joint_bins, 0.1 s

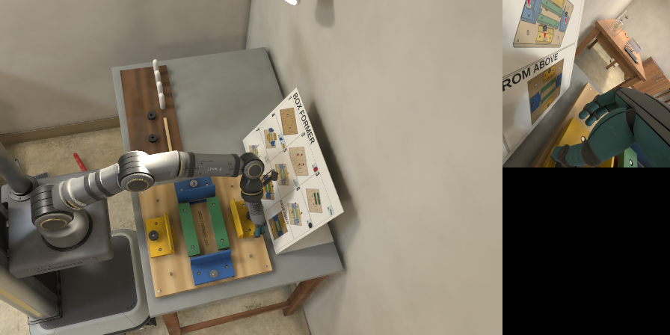R joints -2 58 -8 47 -31 77 97, 616 -123 50, 0 0 -100, -4 -100 0, 48, tips 23 4 104, 20 64 105, 5 64 106. Torso joints 433. Base. Camera 354 -593 1375, 20 44 -88, 97 -24 9

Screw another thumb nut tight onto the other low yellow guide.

126 123 127 137 128 126 131 109 127 130 128 128 128 128 128 128 128 128 128 128 128
